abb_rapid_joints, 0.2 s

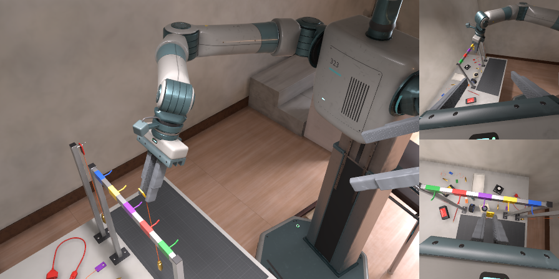R joints 96 17 -87 84 -105 81 -123, 756 -15 415, 40 8 -91, 19 -98 0, 19. L joints 56 69 2 130 -63 90 9, 426 296 628, 43 -66 -61, -83 -56 1, 128. Torso joints 859. Base. Camera 916 564 1089, -38 -65 -65, -86 51 0
T_ROB_R: MoveAbsJ [96.2,17.0,-87.4,83.7,-104.8,81.2,-123.3], vmax, fine, tool0;
T_ROB_R: g_MoveTo 18.7;
T_ROB_L: MoveAbsJ [55.9,68.6,1.9,130.0,-62.5,89.5,8.9], vmax, fine, tool0;
T_ROB_L: g_MoveTo 128.0;
Set_torso [858.8];
Set_base [0.0,0.0,0.0];

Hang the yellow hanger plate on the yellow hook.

T_ROB_R: MoveAbsJ [96.2,19.1,-87.4,84.4,-104.5,81.0,-124.6], vmax, fine, tool0;
T_ROB_R: g_MoveTo 0.0;
T_ROB_L: MoveAbsJ [55.7,68.6,2.0,129.9,-62.5,89.5,8.8], vmax, fine, tool0;
